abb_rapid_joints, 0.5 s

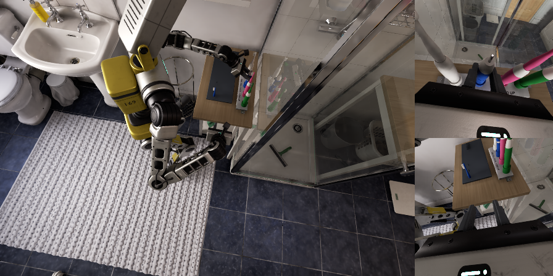R joints -31 31 38 139 -88 81 -47, 288 -247 136, 44 69 -58, 84 -54 0, 39. L joints 48 23 -56 91 -144 50 17, 587 4 100, 64 -50 -58, -62 -79 -1, 26. Torso joints 381. Base. Camera 42 -573 973, 18 32 -93, 93 -37 5
T_ROB_R: MoveAbsJ [-31.3,31.1,38.4,138.7,-88.4,81.4,-47.4], vmax, fine, tool0;
T_ROB_R: g_MoveTo 39.0;
T_ROB_L: MoveAbsJ [47.8,22.6,-55.8,90.6,-143.9,49.5,17.3], vmax, fine, tool0;
T_ROB_L: g_MoveTo 26.1;
Set_torso [381.4];
Set_base [0.0,0.0,0.0];

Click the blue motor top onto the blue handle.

T_ROB_L: MoveAbsJ [47.2,22.4,-56.0,89.7,-144.2,48.5,17.0], vmax, fine, tool0;
T_ROB_L: g_MoveTo 0.0;
Set_base [-0.1,0.0,0.0];
